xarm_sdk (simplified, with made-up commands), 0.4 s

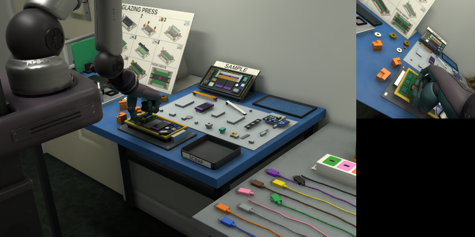R 382 135 27, -2 3 -100, 99 11 -2, 1, tips 18 34 107, 19 55 108, 7 45 63, -10 42 56, -22 42 51. Base. Camera -308 -952 617, 54 73 -42, 78 -63 -8
arm.set_servo_cartesian([382.0, 135.3, 26.7, -178.8, -1.9, 96.4])
arm.set_gripper_position(10)
arm.move_thumb(17.8, 33.9, 106.7)
arm.move_index(19.4, 55.0, 108.4)
arm.move_middle(6.8, 45.1, 62.6)
arm.move_ring(-10.0, 42.3, 56.2)
arm.move_little(-21.9, 41.8, 51.0)
base.move(0.0, 0.0, 0.0)

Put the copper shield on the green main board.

arm.set_servo_cartesian([384.5, 134.2, 24.9, -178.7, -1.9, 97.5])
arm.set_gripper_position(0)
arm.move_thumb(18.0, 38.5, 104.3)
arm.move_index(20.1, 49.9, 105.4)
arm.move_middle(6.7, 44.7, 62.8)
arm.move_ring(-10.2, 42.5, 56.1)
arm.move_little(-21.6, 41.9, 50.9)
base.move(0.0, 0.1, 0.0)
